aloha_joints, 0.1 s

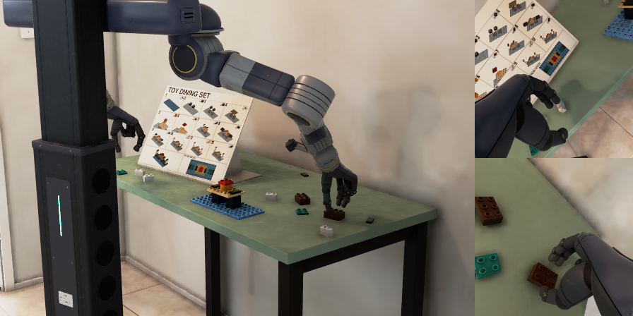R joints 86 72 -122 94 34 -31 52, 447 -396 798, 0 0 -100, 99 -15 0, 42, tips 15 18 124, 23 76 125, 6 75 125, -10 40 66, -22 39 60. L joints 36 7 0 113 36 -103 -57, 381 289 886, 0 0 -100, -82 57 0, 41, tips 15 -18 124, 24 -75 126, 7 -75 126, -10 -40 66, -21 -39 60. Torso joints 606. Base. Camera -1294 -1235 1413, 81 54 -24, 55 -83 -1
[0.632, 0.124, -0.003, 1.973, 0.626, -1.804, -0.996, 0.43, 0.015, -0.018, 0.124, 0.024, -0.075, 0.126, 0.007, -0.075, 0.126, -0.010, -0.040, 0.066, -0.021, -0.039, 0.060, 1.493, 1.262, -2.132, 1.639, 0.598, -0.547, 0.906, 0.44, 0.015, 0.018, 0.124, 0.023, 0.076, 0.125, 0.006, 0.075, 0.125, -0.010, 0.040, 0.066, -0.022, 0.039, 0.060, 0.606, 0.000, 0.000, 0.000]

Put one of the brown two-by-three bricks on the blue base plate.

[0.632, 0.123, -0.003, 1.972, 0.625, -1.802, -0.997, 0.43, 0.015, -0.019, 0.124, 0.023, -0.075, 0.126, 0.007, -0.075, 0.126, -0.010, -0.040, 0.066, -0.021, -0.039, 0.059, 1.491, 1.240, -2.149, 1.616, 0.564, -0.530, 0.923, 0.44, 0.015, 0.018, 0.124, 0.023, 0.075, 0.125, 0.006, 0.075, 0.125, -0.010, 0.040, 0.067, -0.021, 0.039, 0.059, 0.606, 0.000, 0.000, 0.000]
